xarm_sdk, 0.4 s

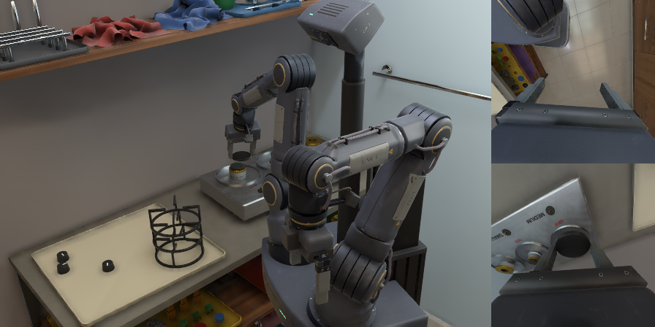R 91 -545 1034, 0 -34 -94, 100 -2 1, 66. L 218 306 1169, 0 0 -100, 0 100 0, 110. Base. Camera 531 1015 1781, -25 -86 -44, -95 30 -5
right.set_servo_cartesian([90.7, -545.2, 1034.4, 179.3, 19.9, 88.7])
right.set_gripper_position(511)
left.set_servo_cartesian([217.5, 306.5, 1168.7, -180.0, 0.0, 180.0])
left.set_gripper_position(850)
base.move(0.0, 0.0, 0.0)

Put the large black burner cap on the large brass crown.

right.set_servo_cartesian([-8.4, -608.0, 1018.3, 179.9, 19.9, 78.3])
right.set_gripper_position(434)
left.set_servo_cartesian([217.3, 306.3, 1168.6, -180.1, 0.0, 180.0])
base.move(0.1, 0.0, 0.0)
